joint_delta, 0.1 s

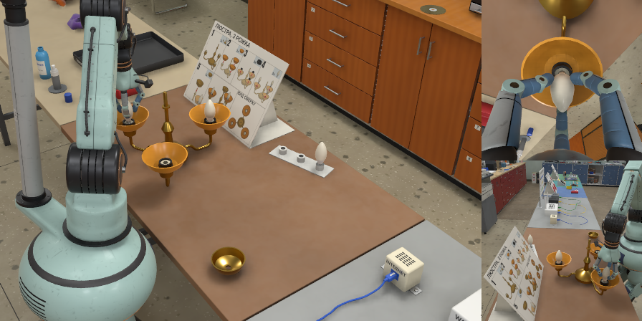R joints -47 27 100 -7 49 -118, 337 366 143, 0 0 -100, -98 19 0, 29, tips 0 -22 146, 20 11 146, -20 12 146. Torso joints 287. Base. Camera -629 -1047 1150, 59 56 -58, 69 -72 0

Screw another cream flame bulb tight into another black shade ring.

R501500501501497759485t500511496i486494494m514492493 B500500500
